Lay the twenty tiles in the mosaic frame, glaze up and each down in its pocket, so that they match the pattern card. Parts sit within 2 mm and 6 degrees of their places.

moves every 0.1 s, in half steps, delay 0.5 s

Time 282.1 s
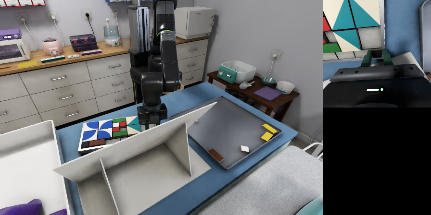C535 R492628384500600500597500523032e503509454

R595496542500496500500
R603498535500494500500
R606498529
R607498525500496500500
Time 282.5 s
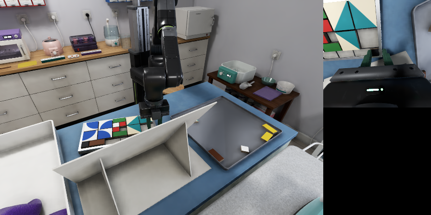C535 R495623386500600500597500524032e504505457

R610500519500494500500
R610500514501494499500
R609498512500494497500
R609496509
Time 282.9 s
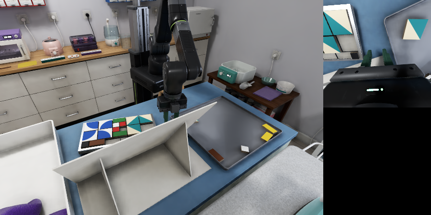C535 R514622394499600500596501527032e514501463

R609498506500496500500
R609500504500494500500
R610500502
R609498501499496499500
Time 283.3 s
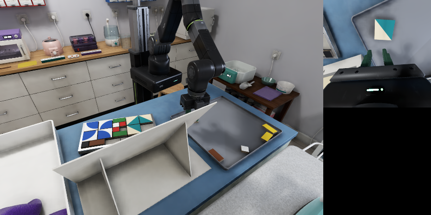C535 R537622398499600500595501531032e526502466

R609498498499494499500
R608498497501494499500
R609498495501494499500
R609500495
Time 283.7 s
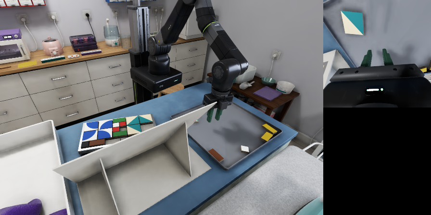C535 R561622399499600500594501534032e538506468

R609502495499496499500
R608506494499494499500
R601514492499494499500
R586520492500496500500
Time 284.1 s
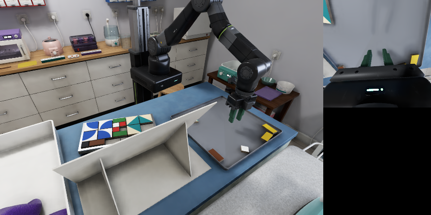C535 R585622398499600500593501537032e550513468

R558518497
R530510499499498499500
R510502499
hold
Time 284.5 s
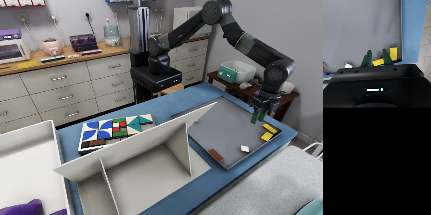C535 R611623397500600500591500542032e565530468

hold
hold
hold
hold
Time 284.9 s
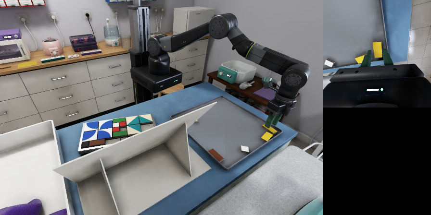C535 R622626396499600500590501543032e570538467

hold
R497498500
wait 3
R497506503
R497512503
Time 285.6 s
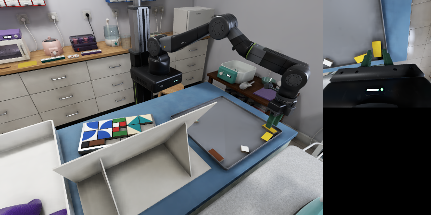C535 R622627396500600500590500543032e570539467

R500514503
R500514503
R499512501
R497506500
R497502500
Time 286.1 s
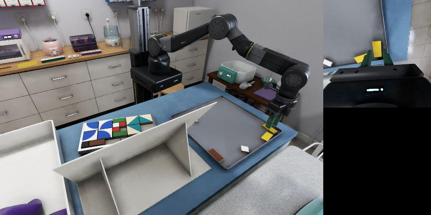C535 R622627395500600500590500543032e570539467

R499500501500500500492
hold
hold
hold
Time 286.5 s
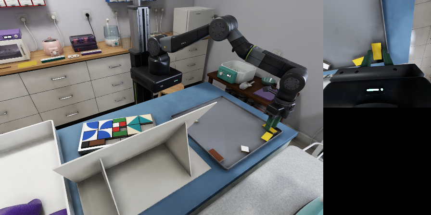C535 R622630396500600500590501543032e570540466

hold
hold
R499486501500500500490
R497474503500500500490
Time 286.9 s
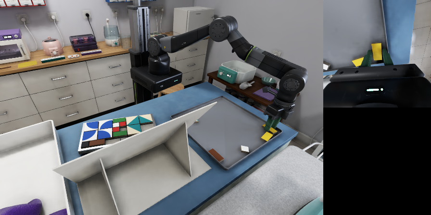C535 R622631396499600500590501543031e570541466

R490456504500498500490
R477448508500494500500
R452458516500488500500
R427480525500480500500
R406492529501476499500
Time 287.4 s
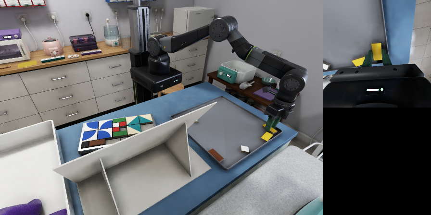C535 R622630396499600500590501543026e570541466

R396496530500476500500
R393498528501476501500
R393498525501474501500
R394498519501474501500
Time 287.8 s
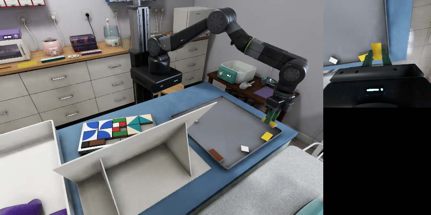C535 R617621397500600500588501547026e566531469

R391498516500474500500
R391498513500474500500
R391498511500476500500
R391498505500476503500
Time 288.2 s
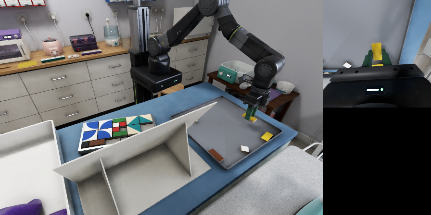C535 R596621403500600500578500563026e555514472

R391498502500474503500
R393498498500474500500
R391498494500476500500
R393498489499476501500
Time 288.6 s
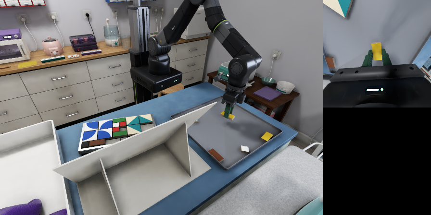C535 R573621406501600500564500577026e543504473

R393498487499474501500
R394498482500474500500
R394498477500476500500
R396498472500476503500
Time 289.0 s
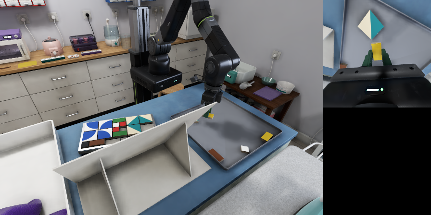C535 R550621407500600500549500587026e532499472

R396498470499474501500
R399498467500474500500
R399498464500474500500
R400498460499474501500
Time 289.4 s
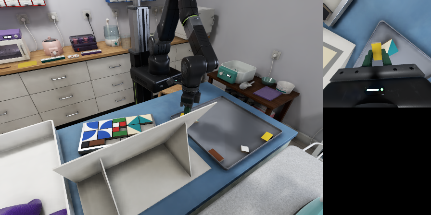C535 R527621403501600500531500595026e520497470

R403498457499476501500
R405502453499476501500
R406504451499474501500
R413510453500476500500
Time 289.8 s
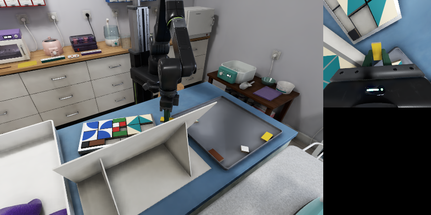C535 R505621397501600500513500599026e509499464

R426514457500478500500
R450512471499484501500
R475506485499492501500
R492500497
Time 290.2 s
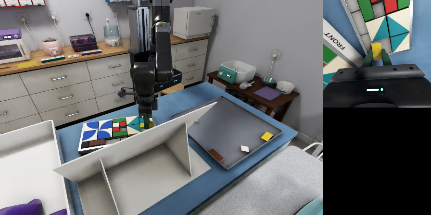C535 R483621387500600500494500600026e498504458

hold
hold
hold
hold
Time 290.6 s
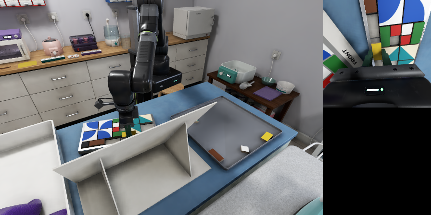C535 R468624377500600500478500598026e490512451

hold
R503498503
R504498504500498500500
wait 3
R499502501500500500507
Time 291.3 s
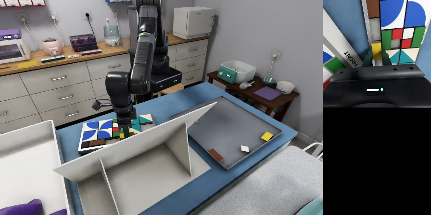C535 R467624377500600500477500597026e489513450

R499506501
R499508501
R500506503
R500504503
R500502503
